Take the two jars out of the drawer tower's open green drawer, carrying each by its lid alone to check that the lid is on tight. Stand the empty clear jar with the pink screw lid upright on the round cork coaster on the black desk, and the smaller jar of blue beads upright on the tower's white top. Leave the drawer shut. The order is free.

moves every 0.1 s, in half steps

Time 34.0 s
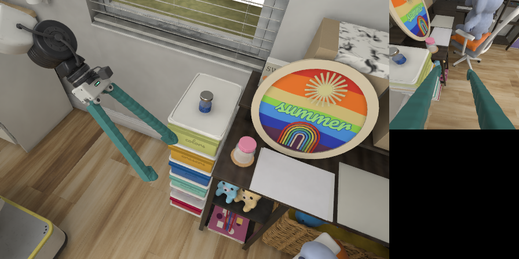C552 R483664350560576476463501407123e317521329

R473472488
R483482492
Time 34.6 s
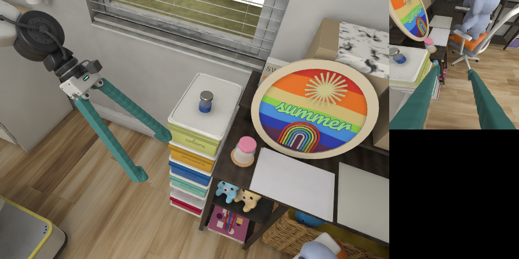C552 R479660348560577476462500407130e312519327

hold
hold
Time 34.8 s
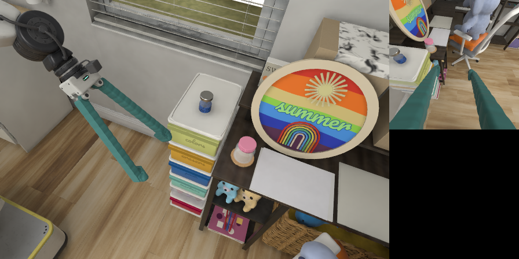C552 R479660348560577476462500407130e312519326

hold
hold
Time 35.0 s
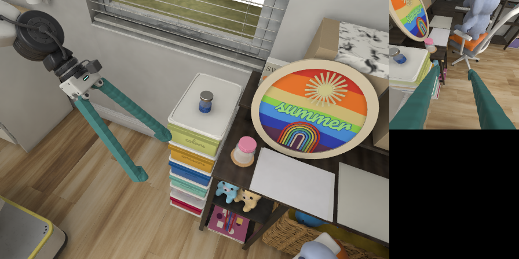C552 R479660348560577476462500407130e312519327

hold
hold
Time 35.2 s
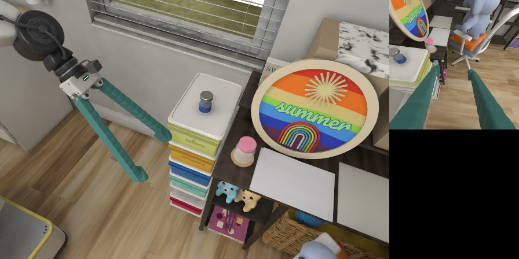C552 R479660348560577476462500407130e312519327

hold
hold
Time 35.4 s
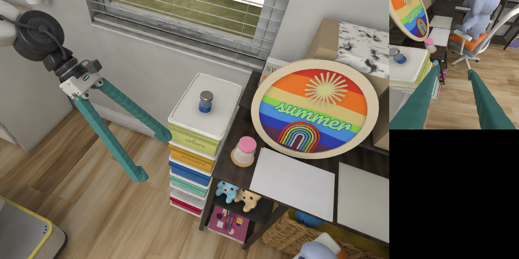C552 R479660348560577476462500407130e312519327

done
